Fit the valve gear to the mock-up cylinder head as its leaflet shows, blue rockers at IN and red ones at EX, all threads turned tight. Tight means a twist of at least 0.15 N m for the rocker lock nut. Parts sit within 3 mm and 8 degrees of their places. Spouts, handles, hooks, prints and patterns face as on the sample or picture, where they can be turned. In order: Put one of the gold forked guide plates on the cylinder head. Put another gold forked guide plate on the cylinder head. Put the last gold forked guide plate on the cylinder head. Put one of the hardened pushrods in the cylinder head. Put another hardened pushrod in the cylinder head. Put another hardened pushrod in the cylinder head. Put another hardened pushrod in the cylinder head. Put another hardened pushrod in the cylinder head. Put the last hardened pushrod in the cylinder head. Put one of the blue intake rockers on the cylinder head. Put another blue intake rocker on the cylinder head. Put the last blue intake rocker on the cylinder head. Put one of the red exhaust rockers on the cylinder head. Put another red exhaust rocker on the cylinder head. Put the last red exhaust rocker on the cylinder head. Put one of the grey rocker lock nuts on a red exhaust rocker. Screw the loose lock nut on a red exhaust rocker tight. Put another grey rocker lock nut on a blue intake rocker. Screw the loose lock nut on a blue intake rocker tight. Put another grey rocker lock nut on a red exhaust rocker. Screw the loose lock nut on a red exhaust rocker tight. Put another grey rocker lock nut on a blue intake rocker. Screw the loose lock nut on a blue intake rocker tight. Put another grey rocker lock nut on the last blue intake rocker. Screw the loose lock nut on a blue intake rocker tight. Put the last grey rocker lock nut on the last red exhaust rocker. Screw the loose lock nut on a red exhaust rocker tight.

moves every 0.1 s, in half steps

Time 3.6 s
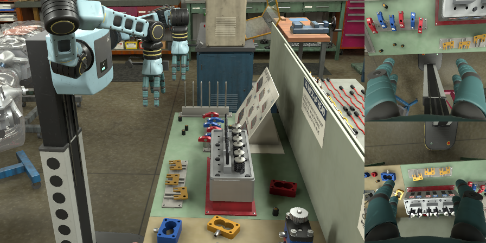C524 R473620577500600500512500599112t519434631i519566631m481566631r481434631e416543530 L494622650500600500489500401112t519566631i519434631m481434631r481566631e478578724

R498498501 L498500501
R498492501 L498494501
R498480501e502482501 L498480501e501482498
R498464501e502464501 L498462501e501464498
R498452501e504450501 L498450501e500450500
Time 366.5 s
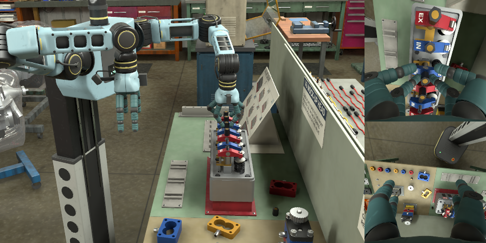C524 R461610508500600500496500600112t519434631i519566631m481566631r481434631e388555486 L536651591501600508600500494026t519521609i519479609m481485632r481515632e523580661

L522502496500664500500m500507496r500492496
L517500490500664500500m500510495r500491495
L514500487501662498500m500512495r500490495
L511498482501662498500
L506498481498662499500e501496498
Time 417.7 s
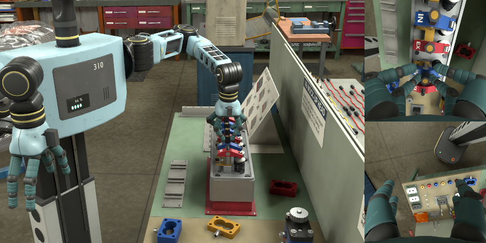C524 R427610424500600500524500597112t519434631i519566631m481566631r481434631e351555423 L534651563500600509600500494026t519521609i519479609m481486632r481514632e498582625

L521500493500660500500e496500501
L520498489501662498500e496502499
L515498484501662498500e498502501
L512498481501660498500e498500501
L507500477500660500500e498500501
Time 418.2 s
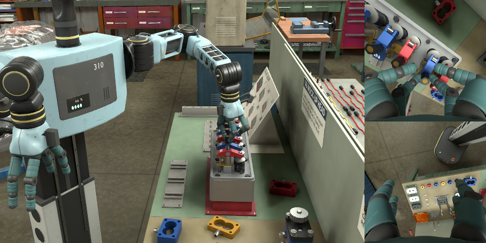C524 R427610424500600500524500597112t519434631i519566631m481566631r481434631e351555423 L538651561508600504539500408026t519521609i519479609m481486632r481514632e498582625

L502500478498660499500
L497500476498660499500
L492498479498660499500
L485498479500660500500
L482500482500660500500e499500502
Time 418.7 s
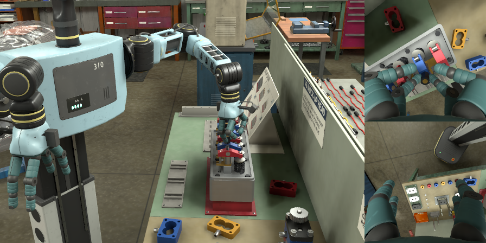C524 R427610424500600500524500597112t519434631i519566631m481566631r481434631e351555423 L537651556507600495436500423026t519521609i519479609m481486632r481514632e498581625

L479500486500660500500e499502502
L476498491498660499500e498502501
L474498497498660501500e500500500
L475500501499660502500
L475500507500658500500
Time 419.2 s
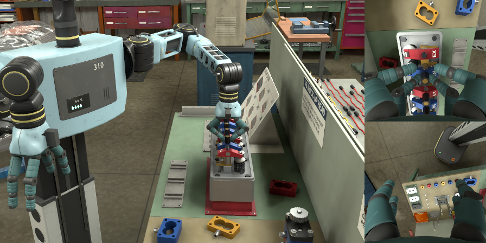C524 R427610424500600500524500597112t519434631i519566631m481566631r481434631e351555423 L533651554498600491402500522026t519521609i519479609m481486632r481514632e498581625

L478500510500642500500
L483500510500618500500e504502499
L490498507499578502500e504504499
hold
L497498503
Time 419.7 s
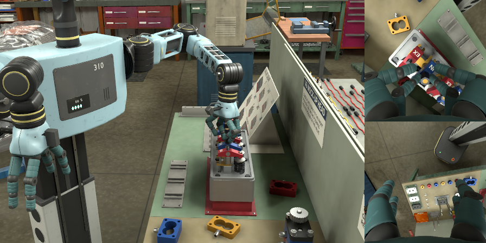C524 R427610424500600500524500597112t519434631i519566631m481566631r481434631e351555423 L530651556493600494435500576026t519521609i519479609m481486632r481514632e498581625

hold
hold
hold
Lm500493500r500507500
Lm500489500r500511500
hold
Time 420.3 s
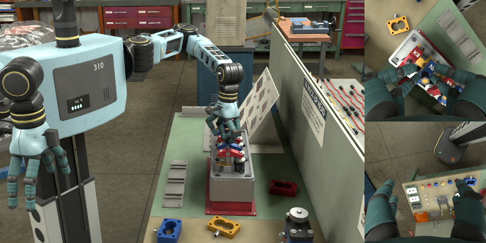C524 R427610424500600500524500597112t519434631i519566631m481566631r481434631e351555423 L530651556492600494435500576026t519521609i519479609m481480632r481520632e498581625

Lm500494500r500506500
Lm500501499r500499499
Lm500503499r500496499
Lm500504499
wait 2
L501498498500472500500
L504498495501440498500
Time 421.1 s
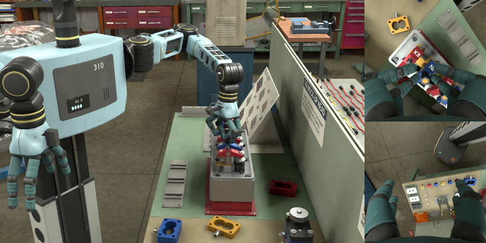C524 R427610424500600500524500597112t519434631i519566631m481566631r481434631e351555423 L530651556493600494431500572026t519521609i519479609m481480631r481520631e498581625

L510498493501400498500
L515498492501372498500
Re501500498 L520498495500354500500e498504501
L521498500500346500500e497506503
L520498504498344499500e496504501
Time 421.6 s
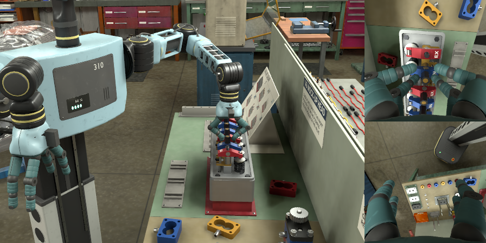C524 R427610424500600500524500597112t519434631i519566631m481566631r481434631e351555423 L534651554500600491400500491026t519521609i519479609m481480631r481520631e498581625

L518500509500344500500e496502501
L518498511501344498500e498502501
L514498517501342498500e500502500
L511498520501342498500e500502500
L506500523501342498500e500502500
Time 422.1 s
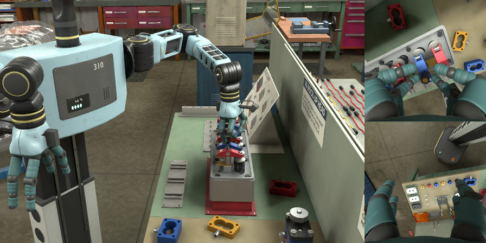C524 R427610424500600500524500597112t519434631i519566631m481566631r481434631e351555423 L538651557508600497461500408026t519521609i519479609m481480631r481520631e498582625

L502500523500342500500e502502499
L497500524500342500500e502500499
L493498523500342500500e502500499
L488498521501344498500e503502497
L484498518502344499500e505504497
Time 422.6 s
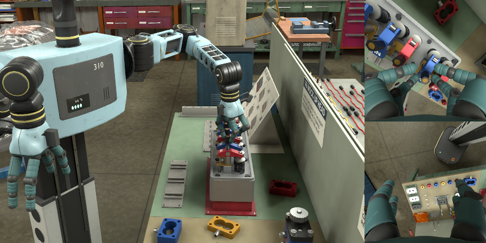C524 R427610424500600500524500597112t519434631i519566631m481566631r481434631e351555423 L537651562507600505563500422026t519521609i519479609m481480631r481520631e498582625

L479498515502344501500
L476500510500342500500
L476500505500342500500
L475500501500342500500
L476498497502344501500e503504497
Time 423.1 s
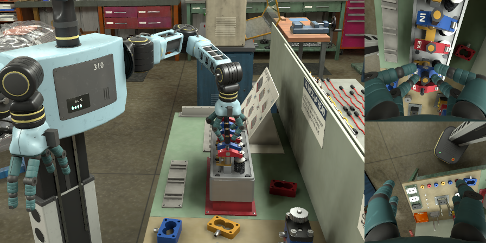C524 R427610424500600500524500597112t519434631i519566631m481566631r481434631e351555423 L533651563499600509598500519026t519521609i519479609m481480631r481520631e498582625

L478498491502344501500e501508496
L481498488500346500500
L485498485500362500500
L487500488500384500500
L492500491499424502500
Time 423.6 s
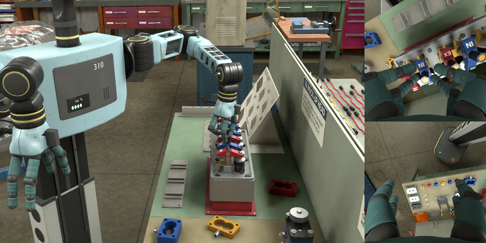C524 R427610424500600500524500597112t519434631i519566631m481566631r481434631e351555423 L530651561492600504542500591026t519521609i519479609m481480631r481520631e498583625

hold
L498498499500484500500
hold
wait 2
L498500501
hold
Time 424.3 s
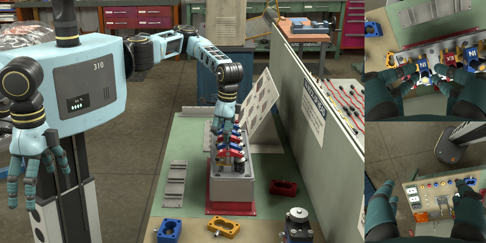C524 R427610424500600500524500597112t519434631i519566631m481566631r481434631e351555423 L529651560491600503531500595026t519521609i519479609m481480631r481520631e498583625

Lm500508500r500493500
Lm500509500r500491500
hold
Lm500506500r500494500
Lm500510498r500491498
Lm500513497r500487497
Lm500516495r500485495
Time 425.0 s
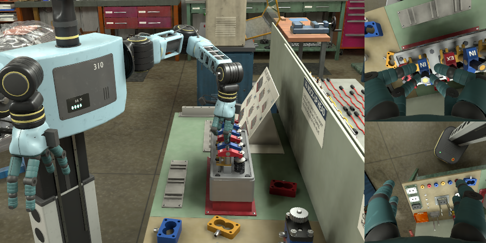C524 R427610423500600500524500597112t519434631i519566631m481566631r481434631e351555423 L529651560491600503531500595026t519521609i519479609m481486633r481514633e498583625

Lm500518492r500483493
Lm500517493r500482493
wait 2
L500500506500530500500
L502500509500560500500
L506500514500600500500
L510500515500628500500e498500499
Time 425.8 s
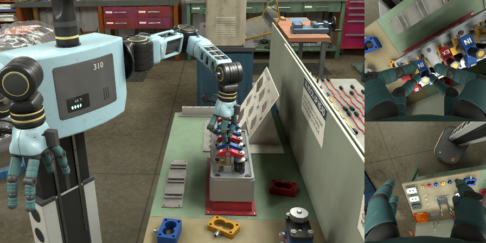C524 R427610424500600500524500597112t519434631i519566631m481566631r481434631e351555423 L530651562493600506561500579026t519521609i519479609m481486633r481514633e498582625

L515502515500646500500e500504500
L519500512500654500500e500504500
L521500508500656500500e498504499
L522500502500658500500
L521500498500658500500
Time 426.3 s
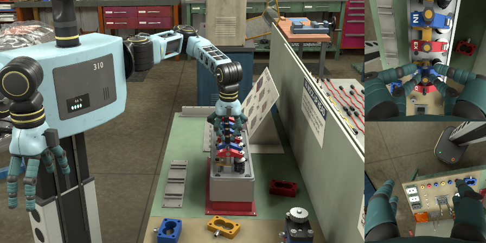C524 R427610424500600500524500597112t519434631i519566631m481566631r481434631e351555423 L534651563501600509599500486026t519521609i519479609m481486633r481514633e498583625

L519502491500658500500
L516500488501656498500
L513500483501656498500
L510500480501658498500e497500503
Re499496502 L506500479500658500500e498502501
